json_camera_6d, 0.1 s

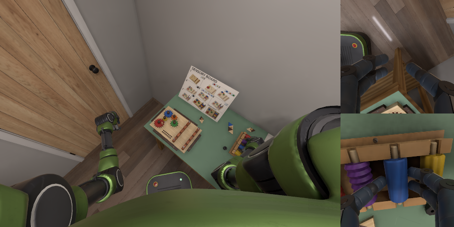R 542 257 981, -4 53 85, -64 63 -43, 32, tips 0 -25 145, 12 24 147, -12 24 147. L -384 87 990, 0 48 88, -13 -87 48, 27, tips 0 22 145, 12 -22 146, -12 -22 146. Base. Camera 1025, 0 -48 -87
{"right": {"position": [0.542, 0.257, 0.981], "rotation": [0.764, 0.563, -0.314, -0.643, 0.633, -0.430], "gripper": 0.032, "thumb": [0.000, -0.025, 0.145], "index": [0.012, 0.024, 0.147], "middle": [-0.012, 0.024, 0.147]}, "left": {"position": [-0.384, 0.087, 0.990], "rotation": [-0.991, 0.117, -0.065, -0.134, -0.868, 0.478], "gripper": 0.027, "thumb": [0.000, 0.022, 0.145], "index": [0.012, -0.022, 0.146], "middle": [-0.012, -0.022, 0.146]}, "base": [0.000, 0.000, 0.000]}

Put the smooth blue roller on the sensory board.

{"right": {"position": [0.541, 0.259, 0.984], "rotation": [0.764, 0.563, -0.315, -0.644, 0.634, -0.428], "gripper": 0.032, "thumb": [0.000, -0.025, 0.145], "index": [0.012, 0.024, 0.147], "middle": [-0.012, 0.024, 0.147]}, "left": {"position": [-0.385, 0.087, 0.989], "rotation": [-0.991, 0.117, -0.065, -0.134, -0.868, 0.478], "gripper": 0.027, "thumb": [0.000, 0.022, 0.145], "index": [0.012, -0.021, 0.146], "middle": [-0.012, -0.021, 0.147]}, "base": [0.000, 0.000, 0.000]}
